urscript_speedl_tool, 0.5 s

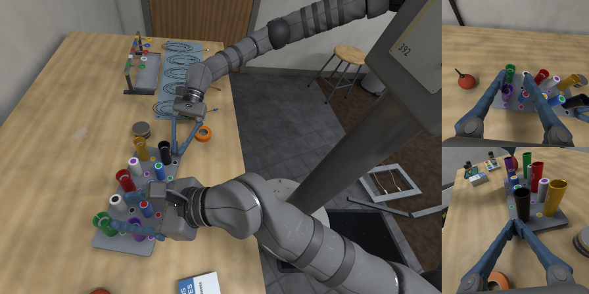R -71 532 377, -20 49 -85, -97 0 23, 0. L -138 435 151, -84 54 11, 14 0 99, 41. Camera 563, 9 79 60, 99 -11 0

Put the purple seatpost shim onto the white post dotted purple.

speedl(in_tool([0.000, 0.000, 0.000, 0.00, 0.00, 0.00]), a=5) # right
rq_move(255) # right
speedl(in_tool([-0.009, -0.018, 0.000, 0.00, -0.02, 0.00]), a=5) # left
rq_move(171) # left
